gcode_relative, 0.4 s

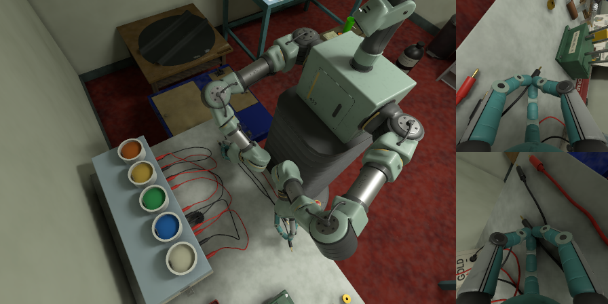R 391 -175 814, 16 -75 -64, -14 63 -77, 3, tips 0 -10 146, 10 3 146, -8 3 145. L 386 277 860, 27 70 -66, 24 62 75, 2, tips 0 8 145, 9 -3 146, -9 -3 146. Base. Camera 678 296 1788, -26 -40 -88, -86 51 2

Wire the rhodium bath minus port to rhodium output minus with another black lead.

T1 G91 G1 X-0.3 Y0.3 Z5.9 A0.0 B0.0 C0.0 S0.0
T2 G91 G1 X0.0 Y0.0 Z0.0 A0.0 B0.0 C0.0 S0.0
